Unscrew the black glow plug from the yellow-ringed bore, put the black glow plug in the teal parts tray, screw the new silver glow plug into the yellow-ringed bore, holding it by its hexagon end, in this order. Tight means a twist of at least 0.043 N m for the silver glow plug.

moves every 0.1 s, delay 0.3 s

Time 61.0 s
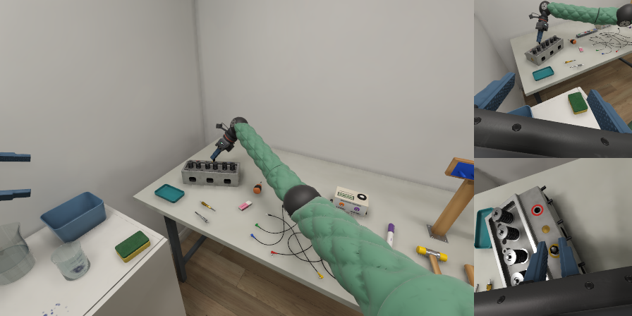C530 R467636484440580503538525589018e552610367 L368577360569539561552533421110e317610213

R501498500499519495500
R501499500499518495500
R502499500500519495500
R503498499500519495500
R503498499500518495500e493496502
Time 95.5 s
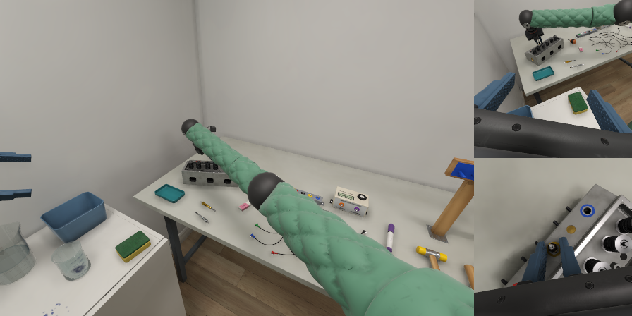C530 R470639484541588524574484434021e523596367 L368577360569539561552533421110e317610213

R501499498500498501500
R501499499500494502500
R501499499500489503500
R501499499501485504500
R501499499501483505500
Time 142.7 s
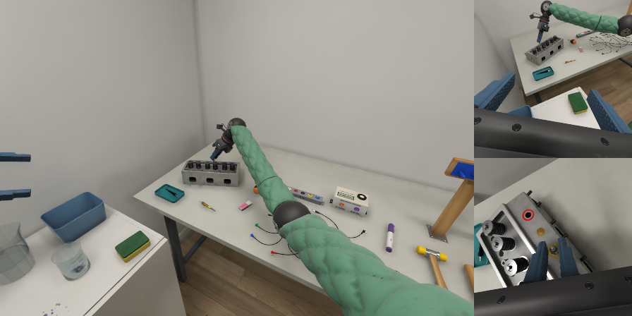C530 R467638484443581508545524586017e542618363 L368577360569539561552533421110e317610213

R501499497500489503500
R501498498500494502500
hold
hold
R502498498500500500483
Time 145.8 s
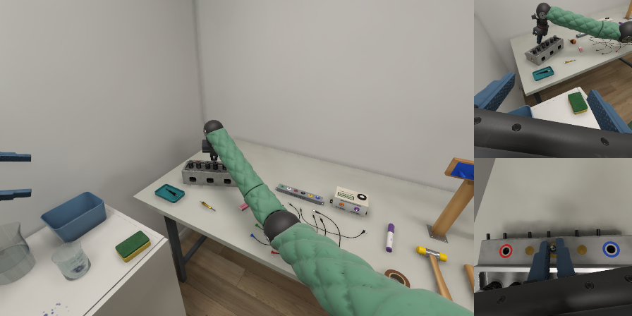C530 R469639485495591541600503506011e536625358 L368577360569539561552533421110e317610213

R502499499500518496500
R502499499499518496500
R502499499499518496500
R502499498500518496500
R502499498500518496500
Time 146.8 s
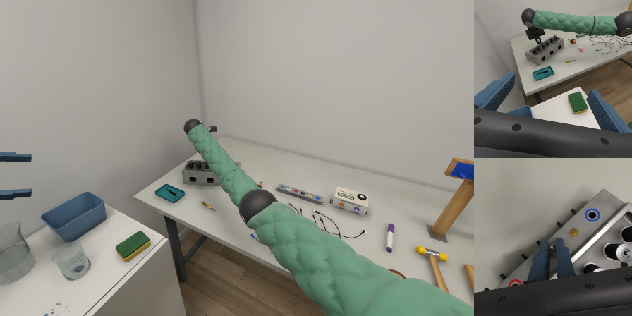C530 R470639485538588527577485438011e516605362 L368577360569539561552533421110e317610214

R502499498
hold
R502499498500500500510
R502499498500500500509
hold
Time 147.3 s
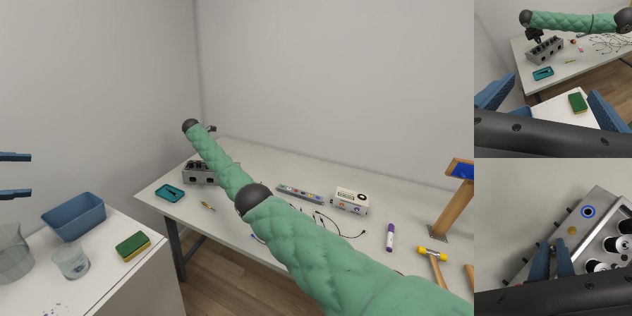C530 R470639484541588524573484434011e514602362 L368577360569539561552533421110e317610213

hold
R501497498500499501500
R501495499500495502500
R501493500500491502500
R501493501501486504500
R501494501501483505500e513511500
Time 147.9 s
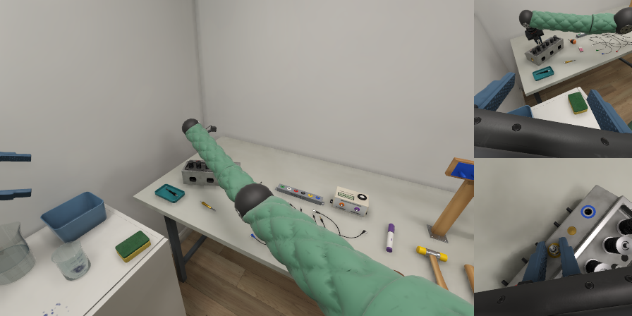C530 R470639484541588524574484434020e514602362 L368577360569539561552533421110e317610213

R501496500500482505500e514510500
R501497500500482505497
R500499499501481505500
R500498499501481505500
R500498499500481505500
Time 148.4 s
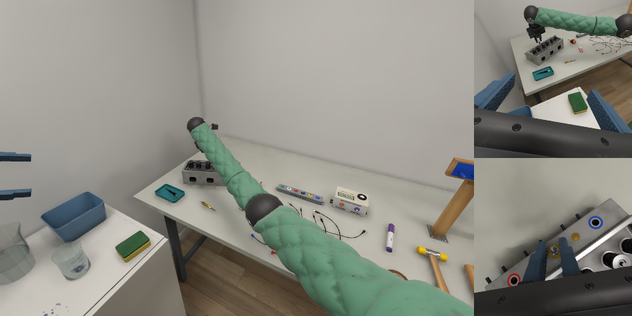C530 R470636485524590535591491460020e525614361 L368576360569539561552533421110e317610213

R501499500500482506500
R500499500500482506500
R500498499501481505500
R501499499501481505500
R500499499500482505500
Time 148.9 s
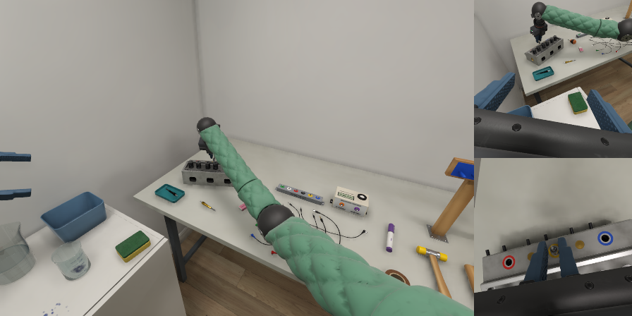C530 R469636485502592540600501494017e533622359 L368576360569539561552533421110e317610213

R499497499500482505500
R500498498501481506500
R501499499501481506500
R501499499500482505500
R500498498500482505500
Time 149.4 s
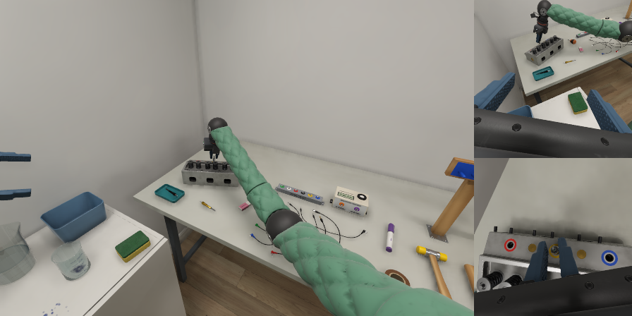C530 R468636485479590537595510530017e539625358 L368576360569539561552533421110e317610213

R500498498501482505500
R501498499501482505500
R501498499500482505500
R500498498500481506500
R500499497500481506500
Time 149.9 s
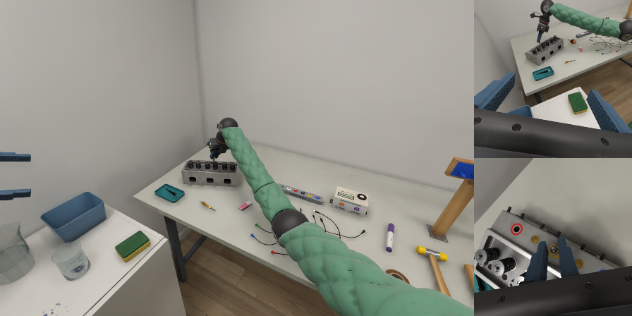C530 R468636485459587527577517561017e542624360 L368576360569539561552533421110e317610213

R501501497500482505500
R501502497501482505500
R500502497501482505500
R500502496500482505500
R501500496500485504500
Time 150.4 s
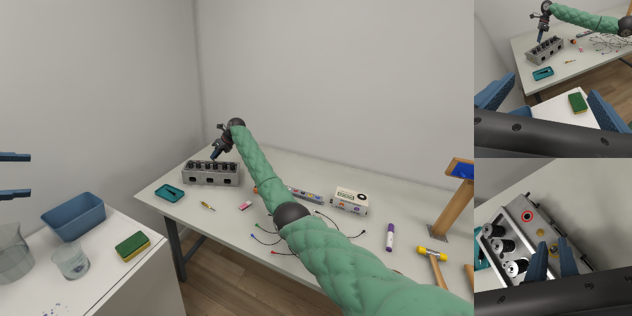C530 R467637484444582509549524584017e542618363 L368576360569539561552533421110e317610213

R502498497500489503500
hold
hold
R501499498500500500500
R501498499500500500483
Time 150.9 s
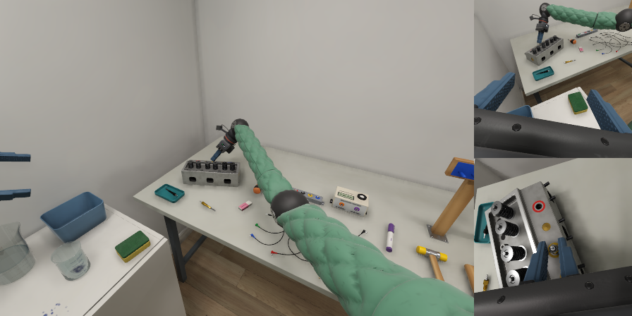C530 R467638483437577493522526594017e540609366 L368576360569539561552533421110e317610213

hold
hold
hold
hold
R502499499500504499500
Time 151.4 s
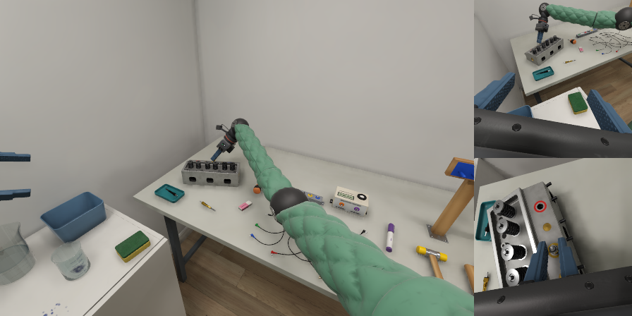C530 R467638483437577493522526594011e540609366 L368576360569539561552533421110e317610213

R502499499500509498500
R502499499500514496500
R502499500500517495500
R502499500500518496500
R502499500499519496500
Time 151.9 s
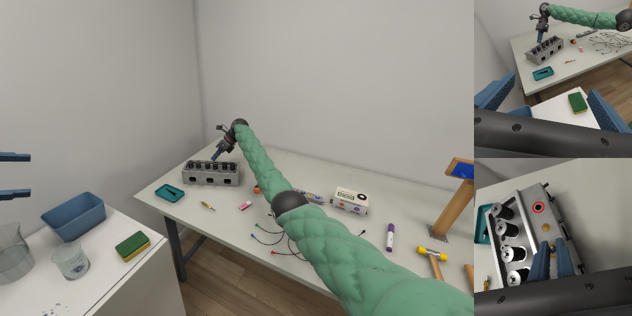C530 R467638483439579499531525592011e542615364 L368576360569539561552533421110e317610213

R502499500499519495500
R502499499499519495500
R502499499499518496500
R502499499499518496500
R502499499499518496500
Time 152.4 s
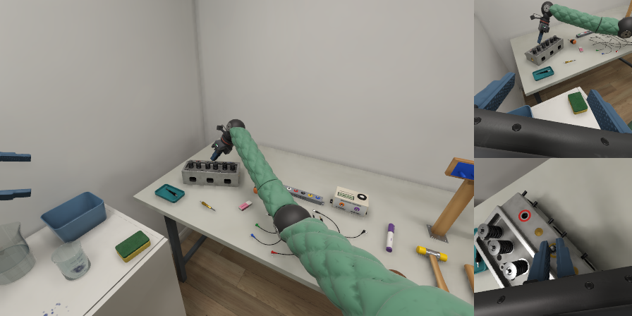C530 R468639484450585519564521574011e543623360 L368576360569539561552533421110e317610213

R502499499500518495500
R502499499500519495500
R502499499499519496500
R502499499499519496500
R502499499499518496500
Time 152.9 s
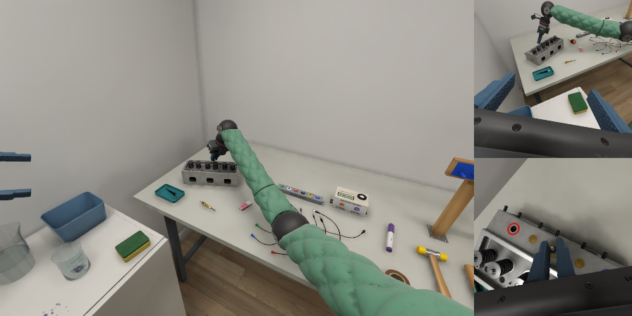C530 R468639484468589533587514547011e541626358 L368576360569539561552533421110e317610213

R503499499499518496500
R503499499499518496500
R503499499499519495500
R502499499499519495500
R502499499499518496500
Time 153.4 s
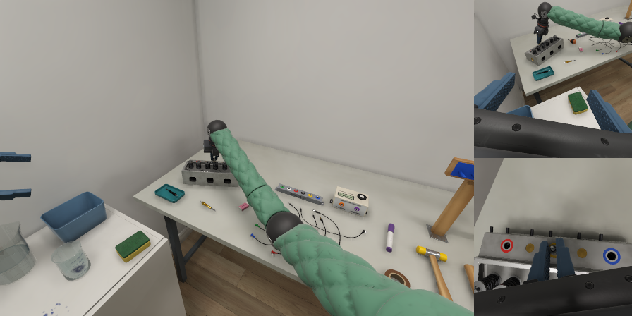C530 R469639485489591540599506514011e536625358 L368576360569539561552533421110e317610213

R502499498500518496500
R502499498500518495500
R502499498499518495500
R502499498499518496500
R502499498499518496500
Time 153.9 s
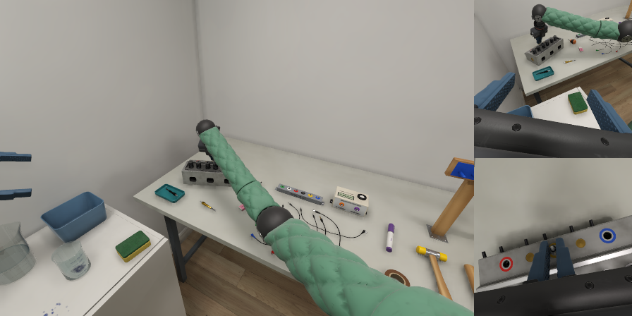C530 R470639485513591539597496478011e527619359 L368577360569539561552533421110e317610213

R502499498499519496500
R502499498500518496500
R502499498500515497500
R502499497499511498500
hold
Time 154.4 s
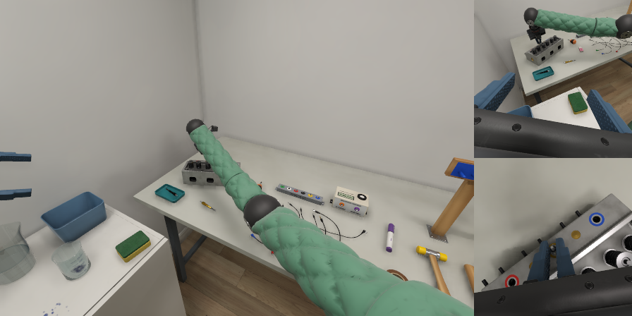C530 R470639485534589530582487445011e517607362 L368576360569539561552533421110e317610214

R502499497500501500500
hold
hold
R502499498500500500510
R502499498500500500509
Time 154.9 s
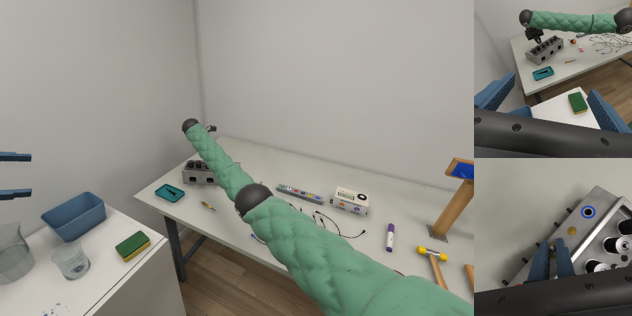C530 R470639484541588525574484434011e514602362 L368576360569539561552533421110e317610213

hold
hold
R501496499500497501500
R500494499500493502500
R501493500500489504500
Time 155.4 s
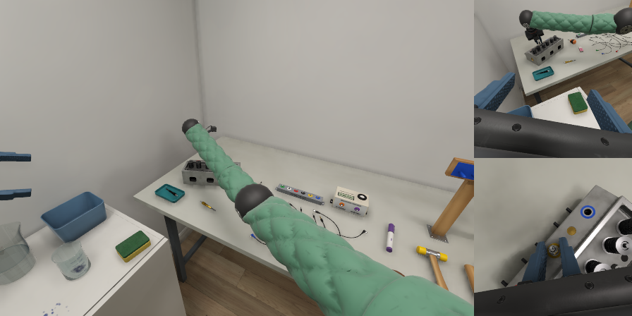C530 R471639484541588525574484434020e514603362 L368576360569539561552533421110e317610213

R501493501500485505500e511506501
R500495501500482505500
R501496501501481505500
R500498499501481505497
R500499499500481505500
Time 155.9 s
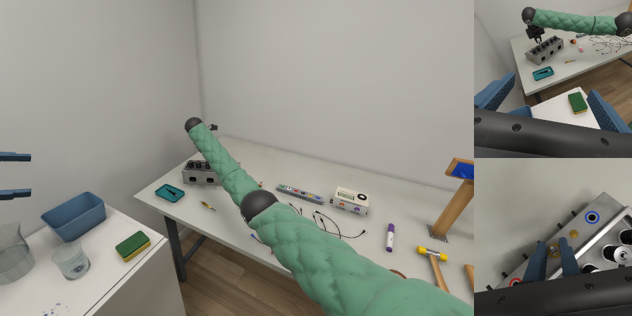C530 R470637485531590532586488450020e522611361 L368576360569539561552533421110e317610213

R500499499500482505500
R501498499501482506500
R501499500501482506500
R500498500500481505500
R500499499500481505500
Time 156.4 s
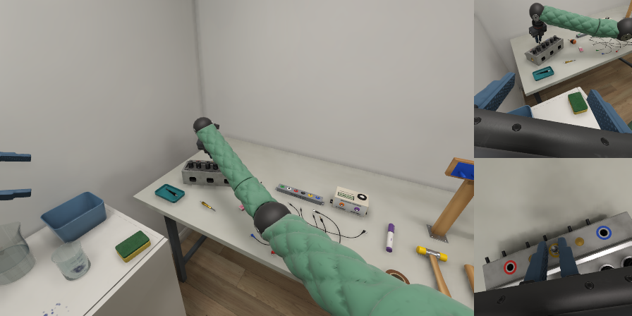C530 R469637485509591540599498484017e531621359 L368577360569539561552533421110e317610213

R500499499501482505500
R500498498501482505500
R500497499500481506500
R501499499500481505500
R500499499501482505500
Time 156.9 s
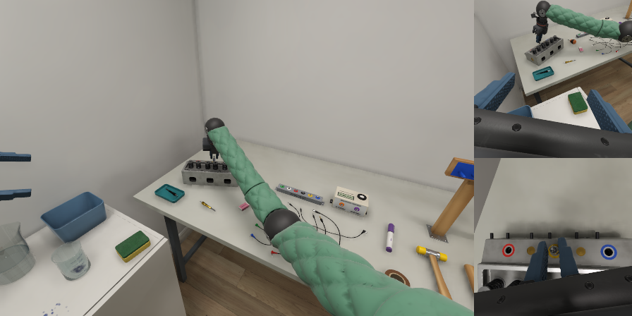C530 R469637485486591540598507519017e537625358 L368576360569539561552533421110e317610213

R500498498500482506500
R500498498500481506500
R501498498501481505500
R501498498501482505500
R501498499500482505500
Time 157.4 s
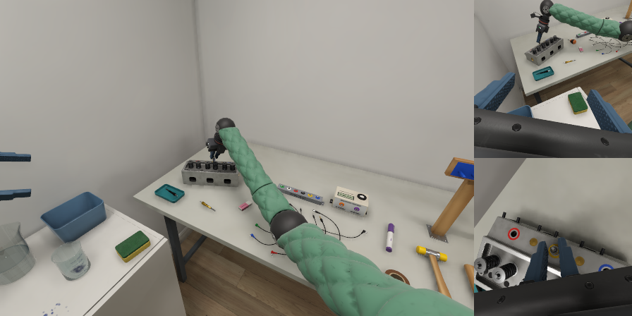C530 R468636485464588530584516553017e542624359 L368577360569539561552533421110e317610213

R500499498500482505500
R500500497501481505500
R500502497500481505500
R501502497500482506500
R501501496501482505500
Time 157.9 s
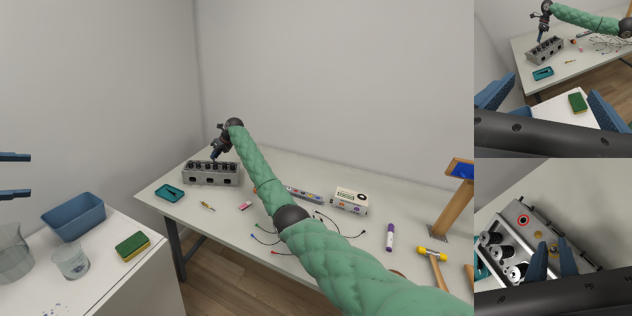C530 R468637484447584515558522578017e543620362 L368577360569539561552533421110e317610213

R501502496501484504500
R501498498500487504500
R502499498500492502500
R501497498500497501500
hold
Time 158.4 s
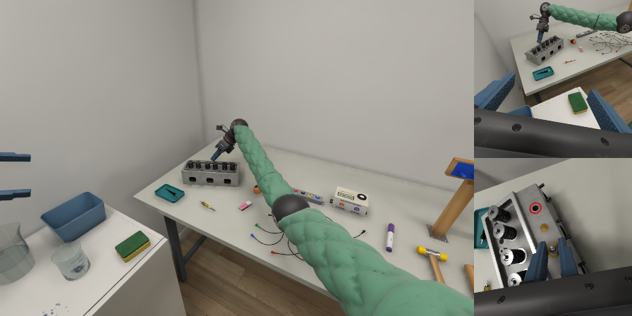C530 R467639483438578497527525593017e541611366 L368576360569539561552533421110e317610213

hold
R501499498500500500483
hold
hold
hold
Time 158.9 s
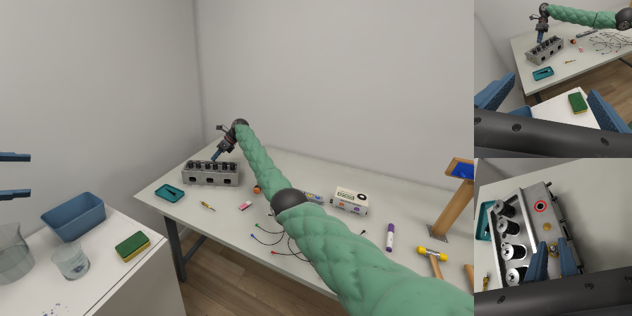C530 R467638483437577493522526594017e540610366 L368576360569539561552533421110e317610213

R502498499500502499500
R502498499500507498500
R502498499500512497500
R502498500500515496500
R502498500500517496500
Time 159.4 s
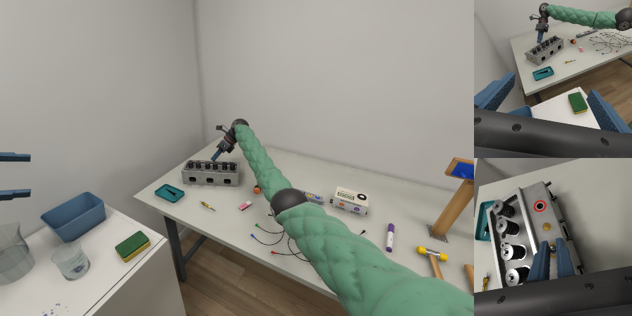C530 R467639483438578494524526594011e541612365 L368577360569539561552533421110e317610213

R502498500500519496500
R502498500499519496500
R502498500499518496500
R502498500500518495500
R502498500500519495500
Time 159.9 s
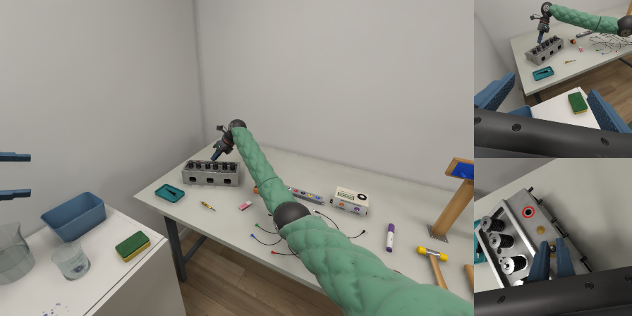C530 R468639484446583513554522581011e543622361 L368576360569539561552533421110e317610213

R502498500499518496500
R502498500499518496500
R502498500500518496500
R502498500500518496500
R503498500500518496500
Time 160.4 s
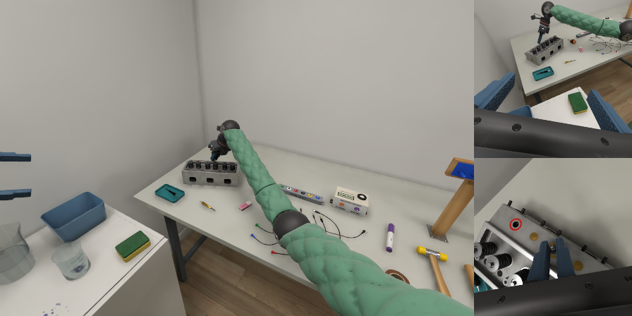C530 R468639484462588529581516556011e542626358 L368577360569539561552533421110e317610213

R503498499500519496500
R502498499499519495500
R502498499499518495500
R502498499500518496500
R503498499500518496500
